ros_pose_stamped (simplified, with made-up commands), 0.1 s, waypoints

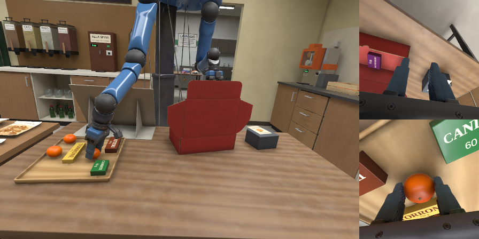R 366 -587 32, -20 -22 -95, 74 -68 0, 50. L 305 121 238, 26 -4 -97, 17 98 0, 34. Base. Camera 1117 -684 424, -78 54 -32, 55 83 6
right_pose: {position: {x: 0.3656, y: -0.5871, z: 0.0318}, orientation: {x: 0.905, y: 0.397, z: -0.141, w: 0.063}}
right_gripper: {position: 0.0499}
left_pose: {position: {x: 0.3052, y: 0.1213, z: 0.2377}, orientation: {x: 0.087, y: 0.987, z: -0.010, w: 0.132}}
left_gripper: {position: 0.0344}
base: {forward: 0.0000, left: 0.0000, turn_left: 0.000}

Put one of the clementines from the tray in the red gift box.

right_pose: {position: {x: 0.3743, y: -0.5905, z: 0.0855}, orientation: {x: 0.898, y: 0.400, z: -0.100, w: 0.151}}
right_gripper: {position: 0.0437}
left_pose: {position: {x: 0.3054, y: 0.1210, z: 0.2378}, orientation: {x: 0.080, y: 0.988, z: -0.008, w: 0.131}}
base: {forward: 0.0001, left: 0.0007, turn_left: 0.001}
